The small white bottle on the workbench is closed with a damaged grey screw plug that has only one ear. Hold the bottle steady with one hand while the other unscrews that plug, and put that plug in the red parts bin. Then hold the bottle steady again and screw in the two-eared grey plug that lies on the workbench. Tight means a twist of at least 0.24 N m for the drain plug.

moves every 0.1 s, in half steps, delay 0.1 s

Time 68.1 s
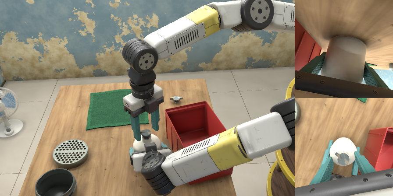C536 R491671441500600500589500545058e572593478 L490692446485550585402500483089e575610379

R504498503500598500500
R504498503500598500500
R503498501500596500500
R505498502501596502500
R505500502501598502500
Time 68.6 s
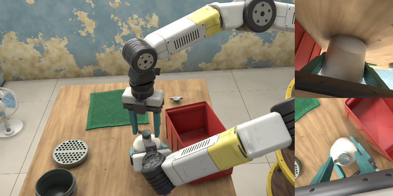C536 R491671441500600500590500457058e573591475 L490692446485550585402500483089e575610379

R504498503500596500500
R504498503498582501500
R504498503498564501500
R504498503500538500500
hold
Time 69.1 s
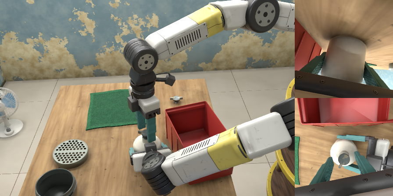C536 R491671441500600500537500407058e573591473 L490692446485550585402500483089e575610379

R504498503
R504498503500500500460
R504498503500500500460
R504498503498500501460
R504498503498500501460
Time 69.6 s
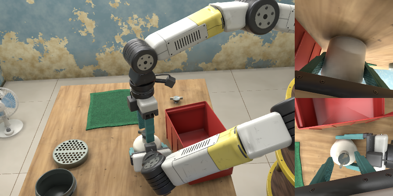C536 R491671441500600500534500406039e573591473 L490692446485550585402500483089e575610379

R504498503500500500470
hold
R504498503
hold
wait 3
R504498503500470500500
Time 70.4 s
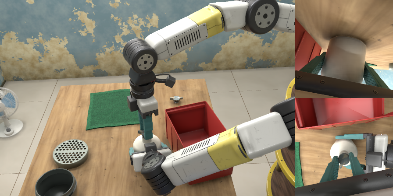C536 R491671441500600500534500406029e573591473 L490692446485550585402500483089e575610379

R504498503500436500500
R504498503500412500500
R504498503500398500500
R504498503500392500500
R504496503500392500500
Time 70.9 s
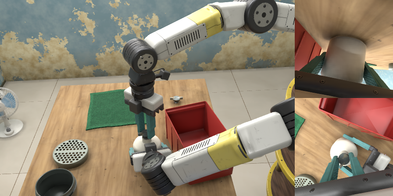C536 R491671441500600500588500452029e572592475 L490692446485550585402500482089e575610379

R505496502500392500500
R505496502500390500500
R505496502500390500500
R504498503500390500500
R505498504499390498500
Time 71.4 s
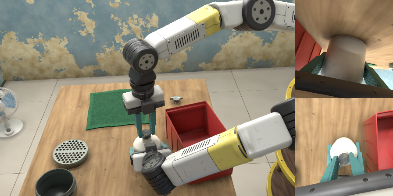C536 R491671441499600500586500550029e572592478 L490691446485550585402500482089e576610378

R505496504499394498500
R505496502500406500500
R505496502500426500500 L503500501
R504494503500458500500
R504492503500486500500
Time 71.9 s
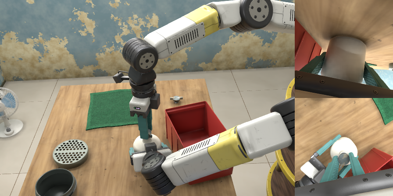C536 R491670441500600500520500598029e571593479 L490692446485550585402500482089e575610378

hold
hold
hold
R504486503
R506472503
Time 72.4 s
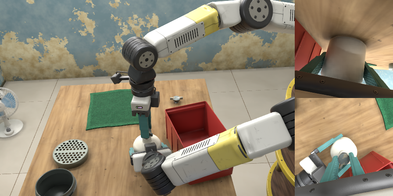C536 R491669441500600500518500598029e571593479 L490692446485550585402500483089e575610379

R511454503
R516444505500506500500
R519456506500518500500
R522480507500530500500
R523494506500538500500
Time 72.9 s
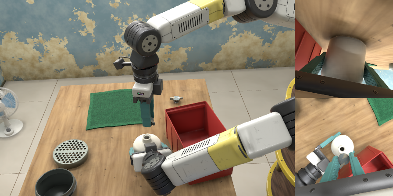C536 R495658442500600500534500594029e574584481 L490692446485550585402500483089e575610379

R525496505500538500500
R528498506500538500500
R529500508499538498500
R528498506499538498500
R525498505500536500500
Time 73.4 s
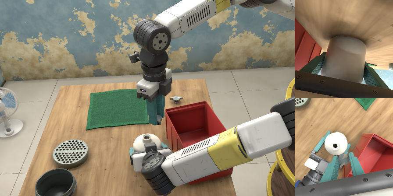C536 R501658443500600500563500578029e578575485 L490692446485550585402500483089e575610379

R527498504500536500500
R528498506500538500500
R526498507500538500500
R526500507500536500500
R525498505500536500500
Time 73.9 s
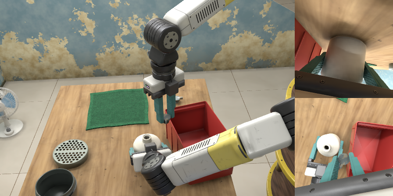C536 R508659444500600500586500551029e582567486 L490692446485550585402500483089e575610379

R527498504500538500500
R527498504500538500500
R526500507500536500500
R526498507500536500500
R528498506500538500500
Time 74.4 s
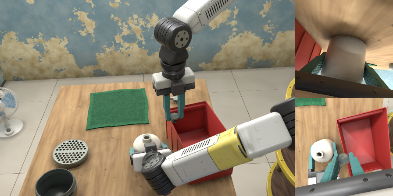C536 R514659445500600500598500518029e587561486 L490692446485550585402500483089e575610379

R527498504500538500500
R525500505500538500500
R526498507500538500500
R526498507500536500500
R527498504500536500500
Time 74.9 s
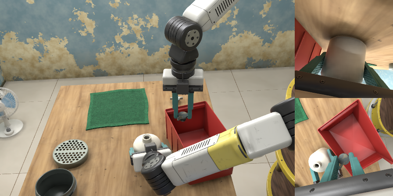C536 R521659446500600500598500482029e592555485 L490692446485550585402500483089e575610379

R526500507500538500500
R527498504500538500500
R528498506500536500500
R525498505500536500500
R525498505499538498500
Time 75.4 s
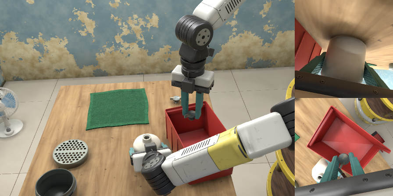C536 R528659447500600500584500445029e598550484 L490692446485550585402500483089e575610379

R525500505500536500500
R521498505500530500500
R516498505500522500500
R512500505500514500500
hold
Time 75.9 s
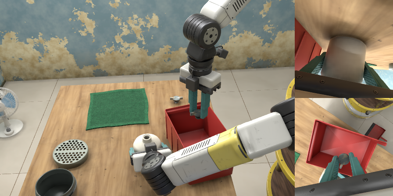C536 R532659447500600500570500429029e601548483 L490692446485550585402500483089e575611379

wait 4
R500498500
hold
hold
hold
R502510504
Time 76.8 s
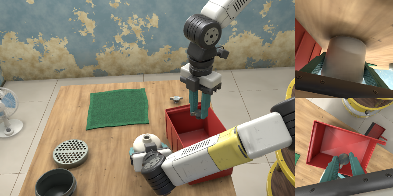C536 R532659447500600500570500428029e601548483 L490692446485550585402500483089e575610379

R502522504
R503544501
R503564501
R502580504498502501500
R502588504
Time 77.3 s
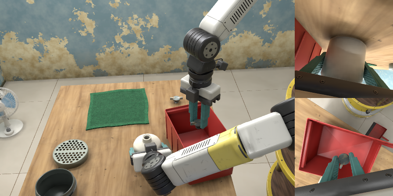C536 R532673447500600500569500428029e596553481 L490692446485550585402500483089e575610379

R503586501
R503580501
R502564504
R502548504
R501532502
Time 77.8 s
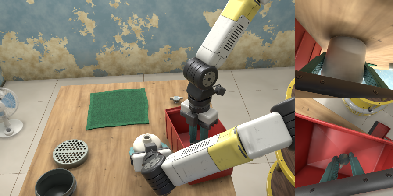C536 R532693447500600500569500428029e588563477 L491692446485550585402500483089e575610379

R503524501
hold
R503502501
hold
hold
R501498502500500500521
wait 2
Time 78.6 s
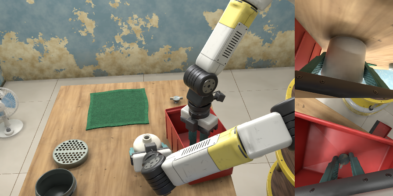C536 R532696447500600500569500428029e587565477 L490692446485550585402500483089e575610379

hold
hold
hold
R503492501
R503480501
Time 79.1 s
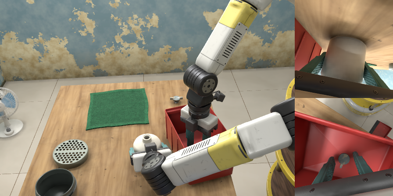C536 R532695447500600500569500428050e587564477 L490692446485550585402500483089e575610379

R503458501
R501430502
R501410502
R501398502
R499398512
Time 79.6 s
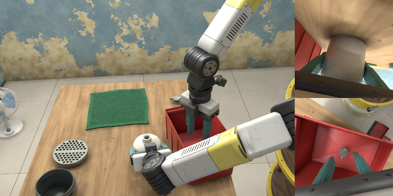C536 R532677447500600500569500428050e594554481 L490692446485550585402500483089e575611379

R498404530
R494428557502504499500
R489460582500508500500
R484486600500510500500
R485494607500510500500
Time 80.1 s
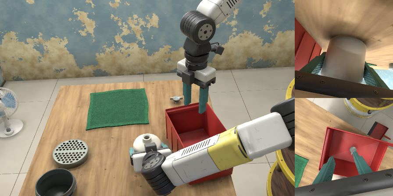C536 R529661464499600500566500425050e601547492 L490692446485550585402500483089e575611379

R485496607500510500500
R485494607500510500500
R485496605500510500500
R485494605500508500500
R485494605500508500500
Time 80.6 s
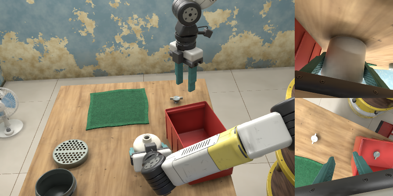C536 R524659496500600499558500419050e601546504 L490692446485550585402500483089e575611379

R485496605500510500500
R485506602502510499500
R487522597502510499500
R490550577501510502503
R495580547501508502500
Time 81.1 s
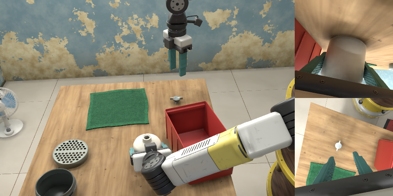C536 R521665519500600500551500414050e597551515 L490692446485550585402500483089e575611379

R499592523500506500505
R500592509500504500500
R501574502
R502548499501502502500
R502524499
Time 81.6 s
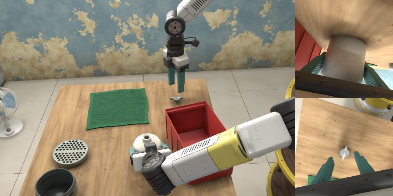C536 R520686522500600500548500412055e588561517 L490692446485550585402500483089e575610379

R502510499
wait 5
R502498499
hold
R502498499
hold
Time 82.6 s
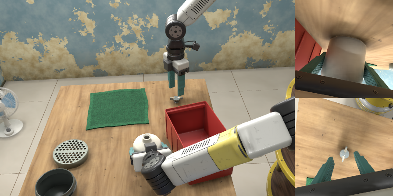C536 R520688522500600500547500412055e587562516 L490692446485550585402500483089e575610379

hold
R502508499500500500497
R504520498500500500494
R504532498
R502538499500500500491
R502534499
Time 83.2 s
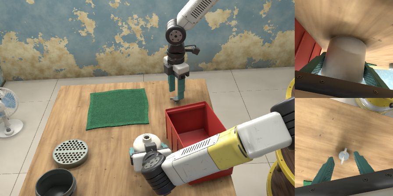C536 R520695521500600500548500412046e584565516 L490692446485550585402500483089e575610379

R502524499
R502512499
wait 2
R503498501500500500460
R503500501500500500460
R503500501500500500460
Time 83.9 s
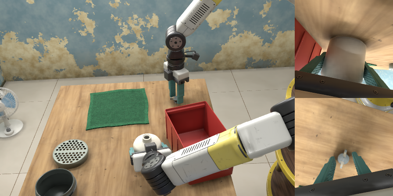C536 R520698521500600500548500412046e583567516 L490692446485550585402500483089e575610379

R503498501498500501460
hold
hold
hold
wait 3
R502486499
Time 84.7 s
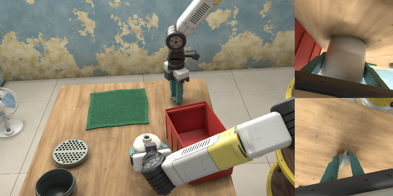C536 R520698521500600499548500412029e583567517 L490692446485550585402500483089e575610379

R501470497
R497450486500492500500
R492434471502484499500
R485420458502476499500
R483414450500472500500
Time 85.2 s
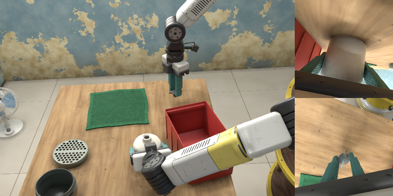C536 R518683515500600500557500418029e588560514 L490692446485550585402500483089e575610379

R483412446500470500500
R481412442500470500500
R479424434500468500500
R476440423500466500500
R471466414500466500500
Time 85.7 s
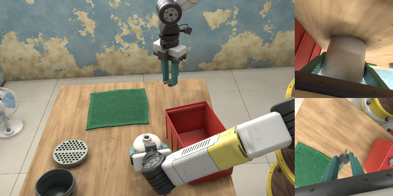C536 R511661495500600500581500441029e591555508 L490692446485550585402500482089e575610379

R469486406500468500500
R467498402500470500500
R466502400498470501500
R467504402498470501500
R467502402498470501500
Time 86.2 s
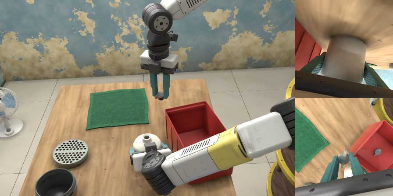C536 R501661468500600500594500467029e583565495 L490692446485550585402500482089e575610379

R467502402500470500500
R466504405501470502500
R470504412499470503500
R475502421498474501500
R482502444500482500500
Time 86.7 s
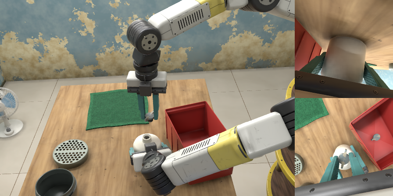C536 R492662444501600500600499493029e575584479 L490692446485550585402500482089e575610379

R490502467500490500500
R497498486498496501500
hold
hold
hold
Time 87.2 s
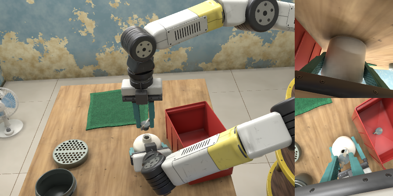C536 R491662440500600500600500496029e573591474 L490692446485550585402500482089e575610379

hold
hold
R505500504
R505500506
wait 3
R505508502
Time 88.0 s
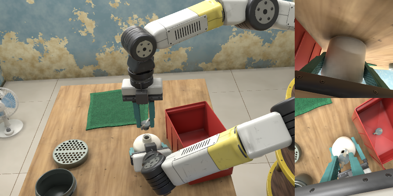C536 R491662441500600500600500496029e573590475 L490692446485550585402500482089e575610379

R505520502
R503526501
R503528501
R504522503
R504516503
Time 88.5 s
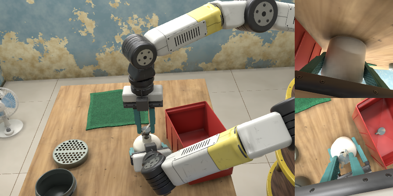C536 R491669441500600500600500496029e573592475 L490692446485550585402500483089e575610379

R504510503
R504510503
hold
hold
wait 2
R504500503500528500500
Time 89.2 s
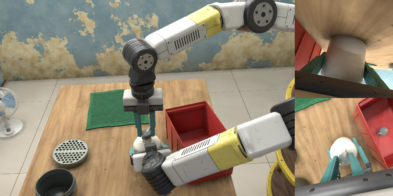C536 R491671441500600500600500496029e572592475 L490692446485550585402500483089e575610379

R504500503500560500500
R504500503500586500500
R504500503500600500500
R504500503500606500500
R505500504500608500500
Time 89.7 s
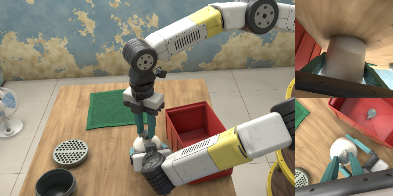C536 R491671441500600500574500433029e573592473 L490692446485550585402500483089e575610379

R506500503500608500500
R506500503500608500500
R505500502500608500500
R505500502500608500500
R505500502500608500500
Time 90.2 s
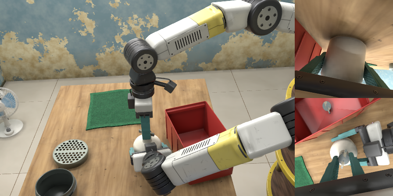C536 R491671441500600500471500404029e575590470 L491692446485550585401500483089e575610379

R505500502500608500500
R505500502500608500500
R505500502500608500500
R505500502500606500500
R505500502500606500500
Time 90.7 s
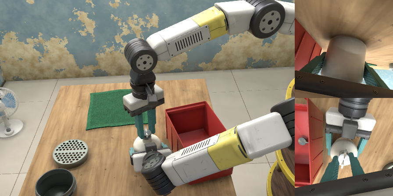C536 R491671441500600500403500474029e576590467 L491692446485550585402500483089e575610379

R505498502500608500500
R505498502500608500500
R505498502500608500500
R504498500500606500500
R504498500500592500500
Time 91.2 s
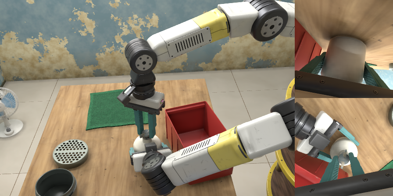C536 R492671441500600500421500561029e577591464 L491692446485550585402500483089e575610378

R504498500500572500500
R505498502500542500500
hold
hold
hold
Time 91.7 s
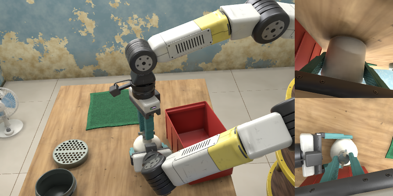C536 R492671441500600500455499589029e577591463 L491692446485550585402500483089e575610378

R505498502499500498529
hold
hold
hold
R504498503
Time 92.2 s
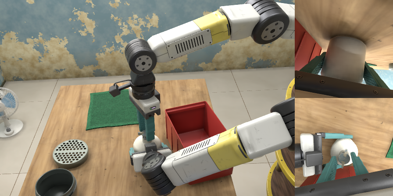C536 R492671440500600500455500589058e577592463 L490692446485550585402500483089e575610379

hold
R504498503500484500500
R504498503498456501500
R502498504498430501500
R505498504500410500500
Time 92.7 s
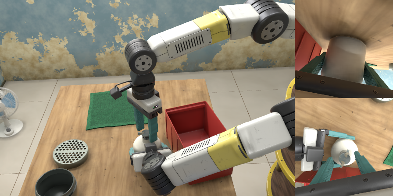C536 R492671441500600500424500565058e576591464 L490692446485550585402500483089e575610379

R504498503501398502500
R504498503500396500500
R504498503500396500500
R504500503500396500500
R504498503500396500500
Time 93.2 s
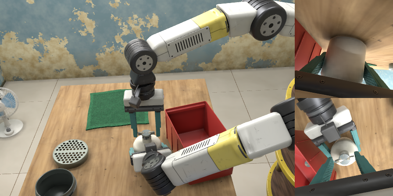C536 R492671441500600500404500473058e576591467 L490692446485550585402500483089e575610379

R504498503500396500500
R504498503498394501500
R504498503500394500500
R504498503500396500500
R504498503500396500500
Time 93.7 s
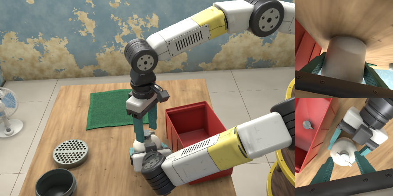C536 R492671440500600500470500404058e575590470 L490692446485550585402500483089e575610379

R502498504500396500500
R504498503500396500500
R505498502500396500500
R504498503500396500500
R504500503500396500500
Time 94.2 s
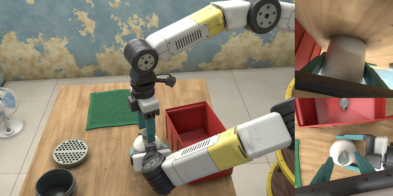C536 R492671441500600500556500417058e574590473 L490692446485550585402500483089e575610379

R504500503500396500500
R504498503500394500500
R504498503500394500500
R503498501500396500500
R504498503500396500500
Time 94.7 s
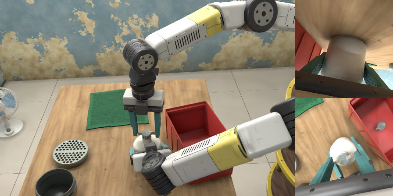C536 R491671441500600500600500502058e572592475 L490692446485550585402500483089e575610379

R504498503500396500500
R504498503500396500500
R505500502500396500500
R504500503498396501500
R504498503498396501500
